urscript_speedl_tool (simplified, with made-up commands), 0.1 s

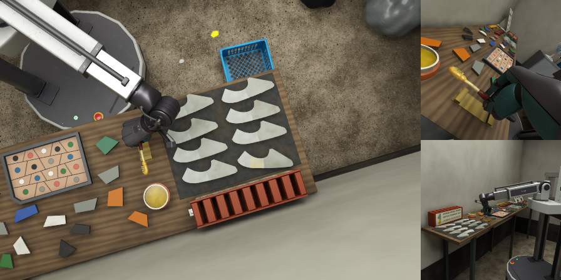R -236 1271 108, -4 100 -9, -94 -6 -33, 6, tips 15 36 122, 21 58 122, 4 56 123, -13 54 119, -27 53 107. Base. Camera 2144, 0 100 9, 100 0 0

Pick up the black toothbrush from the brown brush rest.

speedl(in_tool([0.045, -0.009, -0.031, 0.68, 0.03, 0.22]), a=5)
rq_move(255)
set_thumb([0.000, 0.000, 0.000])
set_index([0.000, 0.000, 0.000])
set_middle([0.000, 0.000, 0.000])
set_ring([0.000, 0.000, 0.000])
set_little([0.000, 0.000, 0.000])
set_base([0.000, 0.000, 0.00])
